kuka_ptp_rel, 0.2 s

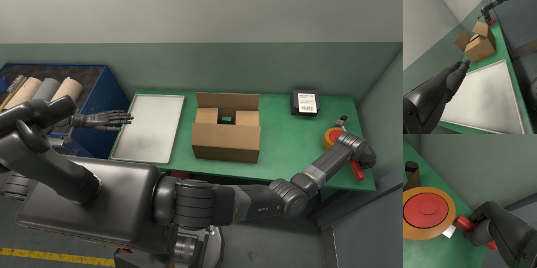R joints 23 47 25 50 7 -62 35, 370 -782 42, 1 1 -100, 26 -97 -1, 16, tips 16 30 124, 18 61 125, 5 60 124, -12 59 120, -27 57 108. L joints 4 76 -19 119 110 -42 -52, 353 246 148, 12 -25 -96, -40 87 -28, 30, tips 56 -104 74, 27 -143 97, 4 -154 102, -17 -145 97, -40 -122 85. Torso joints 330. Base. Camera -105 -325 945, 51 18 -84, 16 -98 -12

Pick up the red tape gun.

R: PTP_REL {A1 0.36, A2 1.10, A3 1.45, A4 3.54, A5 2.04, A6 -3.80, A7 -1.02}
R: GRIP(0.7)
R: SET_ring({ring_x -0.3, ring_y 1.3, ring_z 1.1})
R: SET_little({little_x -1.5, little_y 0.8, little_z 0.2})
L: GRIP(29.4)
